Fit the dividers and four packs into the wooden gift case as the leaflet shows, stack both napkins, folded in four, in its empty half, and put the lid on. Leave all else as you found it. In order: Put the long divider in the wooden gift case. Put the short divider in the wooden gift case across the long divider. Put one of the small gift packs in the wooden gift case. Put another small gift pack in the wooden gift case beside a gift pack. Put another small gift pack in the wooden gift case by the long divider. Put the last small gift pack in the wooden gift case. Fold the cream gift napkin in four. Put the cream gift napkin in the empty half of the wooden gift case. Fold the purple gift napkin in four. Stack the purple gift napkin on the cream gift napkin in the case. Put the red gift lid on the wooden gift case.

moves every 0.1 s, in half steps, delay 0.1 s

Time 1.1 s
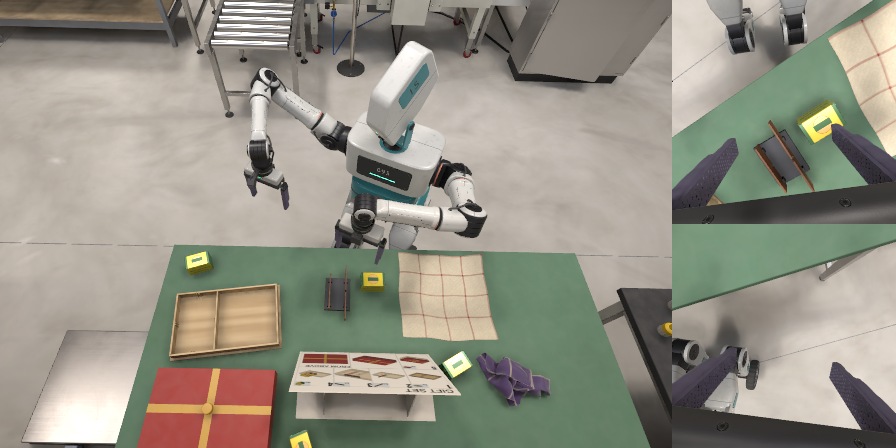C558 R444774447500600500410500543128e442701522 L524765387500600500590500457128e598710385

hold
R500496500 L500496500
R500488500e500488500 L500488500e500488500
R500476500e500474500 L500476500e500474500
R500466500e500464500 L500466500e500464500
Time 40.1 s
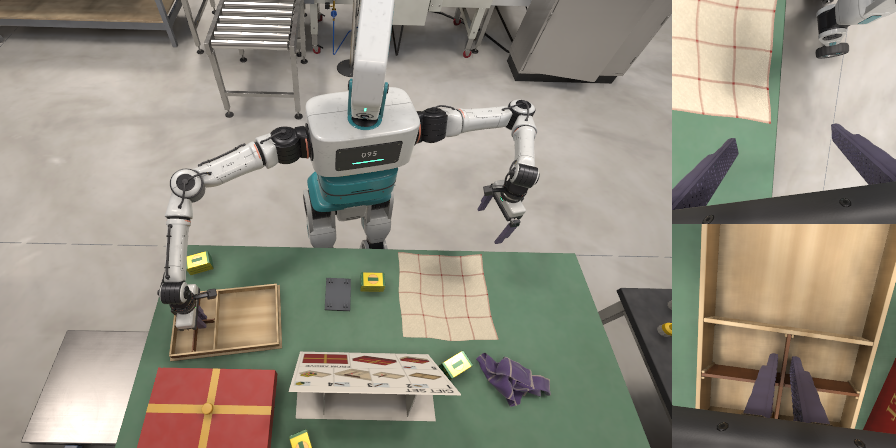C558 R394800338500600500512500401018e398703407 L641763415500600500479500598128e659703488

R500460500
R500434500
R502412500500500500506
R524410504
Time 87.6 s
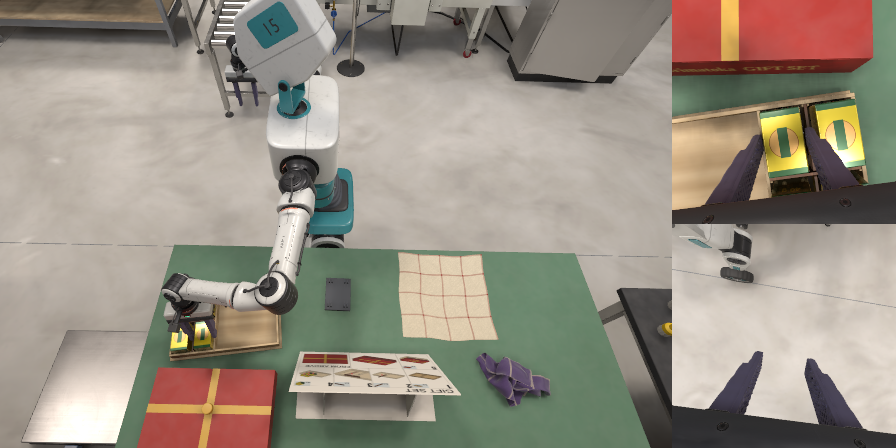C558 R410764570500600500400500500058e477701602 L400792325502598478401500488058e469703327

R490500484 L500428500
R490502480500504500500 L498408504502504500500
R489502472500506500500 L492410518502518500500
R485500466500504500497 L485426534502536498497
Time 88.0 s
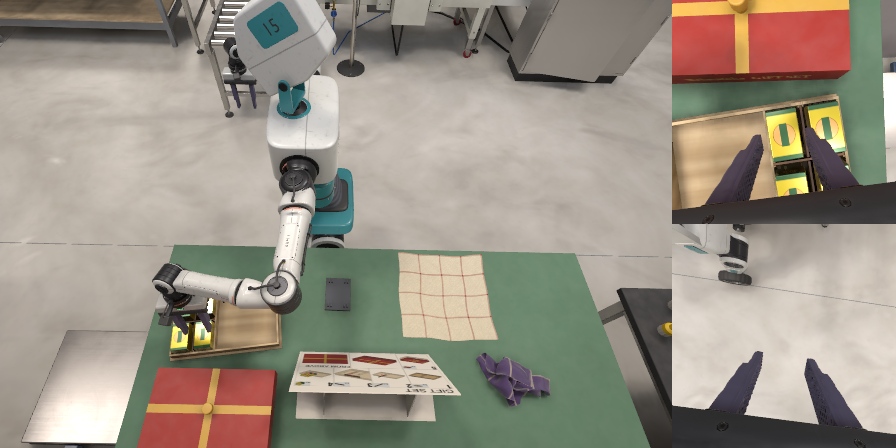C558 R408764565500600500400500502058e474701602 L399775326501598479400499491058e472701327

R481500462500504500500 L477458550502552498500
R479502458500506500496 L471486561504562498500
R479502456500508500500 L469500565504568498500
R479502454500508500500 L469502565504568498500
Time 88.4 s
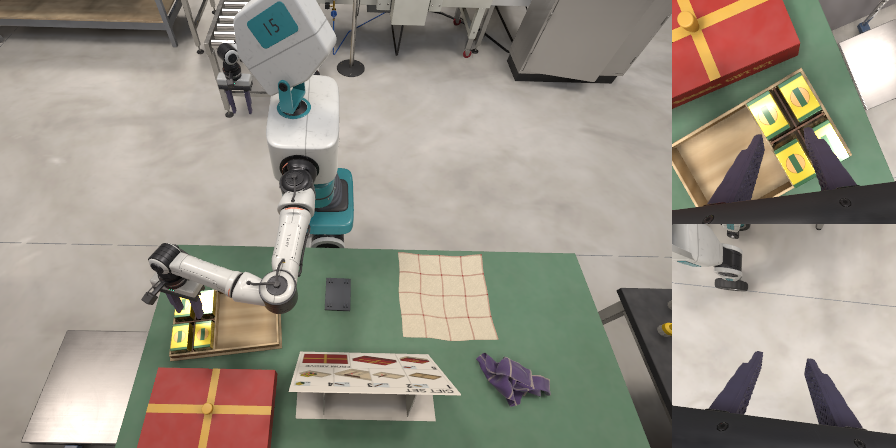C558 R404764556501600500400501506054e465699601 L394767337494598482405500533055e470701327

R479502452498508500500 L469500565504568498500
R481500452498506502500 L469500565504568498500
R485500452500506502500e456486485 L469500565504566498497
R487502450500508500500 L469500565504568496500
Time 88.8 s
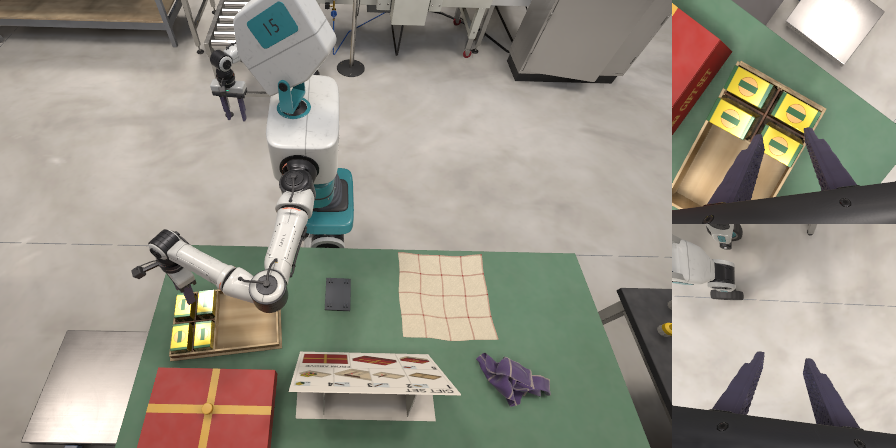C558 R399765546500600500401500512054e454698599 L387767352488599489435500576055e464702328

R487502450500508500497 L471500563502568496500
R489502450500506500500 L471500563502568496500
R491502450498506500500 L471498563502568496496
R493502448498508500500 L473500563502566496500e450490515
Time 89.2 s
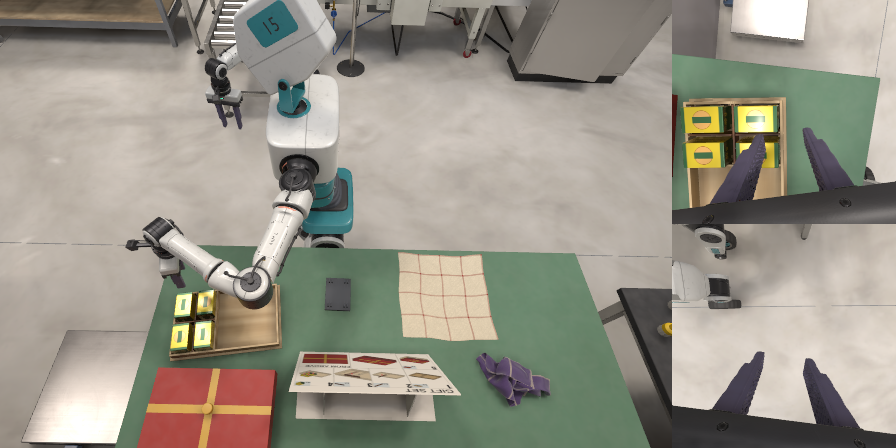C558 R397765535500600500402500517053e444696594 L381767366488599497482501598051e455702330

R493500448500506500500e459488475 L473500563500566498500e452484521
R493500448500506500500 L473498563500568498500
R493500450500508500500 L475498563500568496500
R493502450500508500500 L475498565498568496500
